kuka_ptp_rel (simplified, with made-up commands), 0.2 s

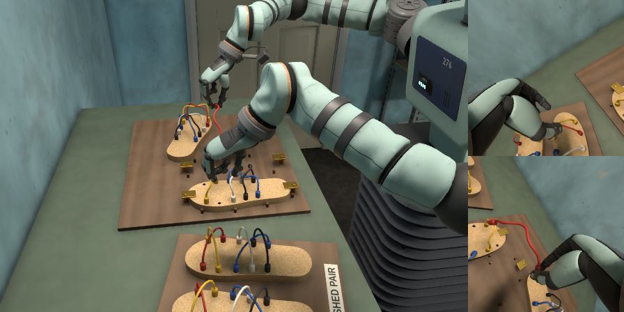R joints 92 54 -69 95 91 -82 72, 593 -111 202, -3 -5 -100, 96 29 -4, 0, tips 18 30 104, 13 48 106, 5 38 53. L joints 75 59 -48 98 90 -95 95, 601 190 209, -3 -22 -98, -98 -18 7, 15, tips 12 -20 104, 13 -58 105, 5 -37 62. Torso joints 221. Base. Camera 650 758 632, -10 -82 -56, -99 12 0

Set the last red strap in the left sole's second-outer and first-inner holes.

R: PTP_REL {A1 0.73, A2 -5.12, A3 1.48, A4 -7.37, A5 2.21, A6 2.17, A7 -4.02}
R: GRIP(0.0)
R: SET_thumb({thumb_x -1.3, thumb_y -0.1, thumb_z -0.1})
L: PTP_REL {A1 1.05, A2 -1.57, A3 -0.85, A4 -0.25, A5 -0.35, A6 -0.84, A7 1.69}
L: GRIP(14.9)
